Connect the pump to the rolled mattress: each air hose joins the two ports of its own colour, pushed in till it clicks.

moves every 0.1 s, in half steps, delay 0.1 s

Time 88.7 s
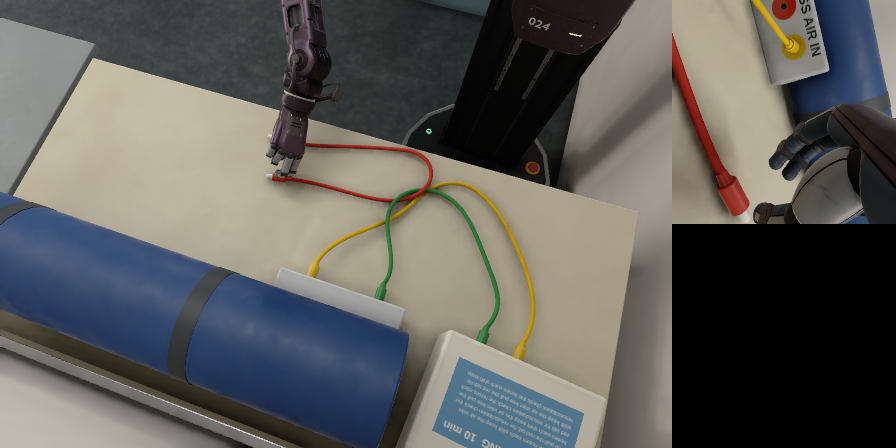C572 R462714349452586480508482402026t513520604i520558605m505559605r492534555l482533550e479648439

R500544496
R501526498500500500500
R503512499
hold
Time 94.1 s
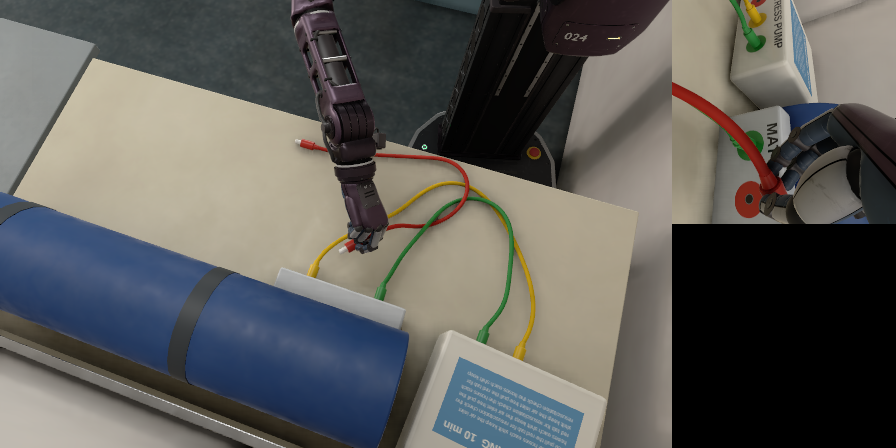C572 R499694306470586459557482420009t512527604i521549605m505550605r491536547l482535542e484648405

hold
hold
hold
R520498494502494501500
R542496487502486501500
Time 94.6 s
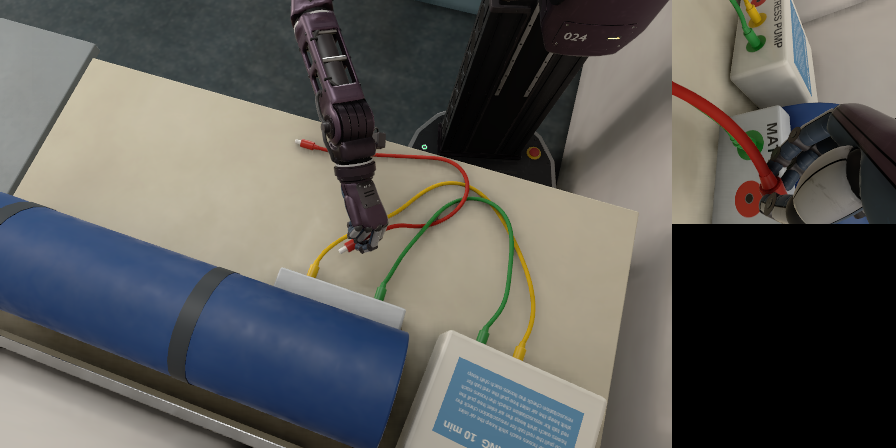C572 R499694306470586459558483420009t512527604i521549605m505550605r491536547l482535542e484647405

R566494478503476504500
R579492473505470504500
R592492470505466504500
R595494468505466504500
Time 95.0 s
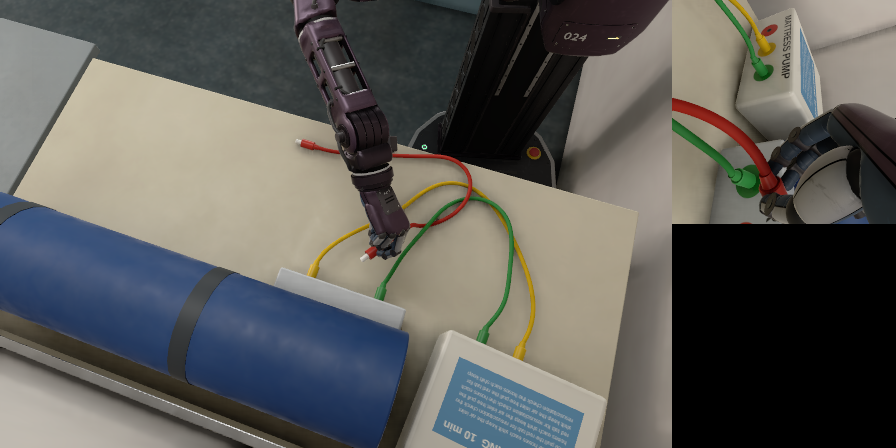C572 R512693301475587457571486431009t511527604i521549605m505550605r491536547l482535542e484644395

R595494468503466504500
R595494468503468504500e517474426
R594498469501468503500e523474424
R595498468501470503500
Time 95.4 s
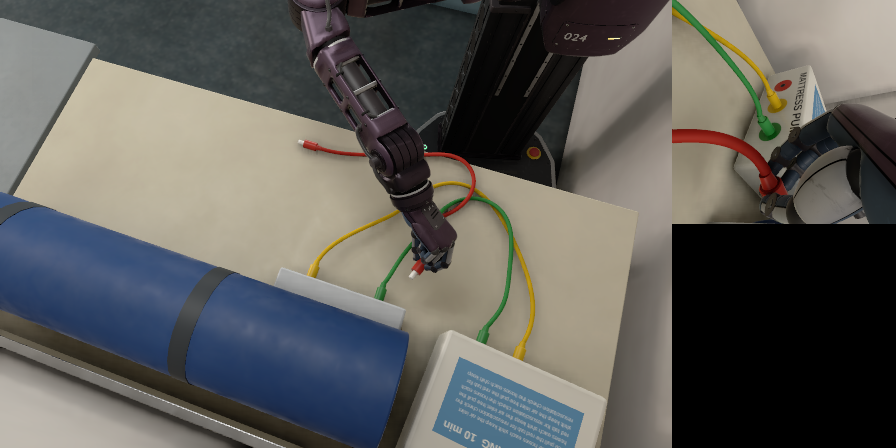C572 R531692295483587454585490448009t511527604i521549605m505550605r491536547l482535542e488639380

R595502468501472503500
R595502468502472501500
R595506468500472500500
R595506468500474500500
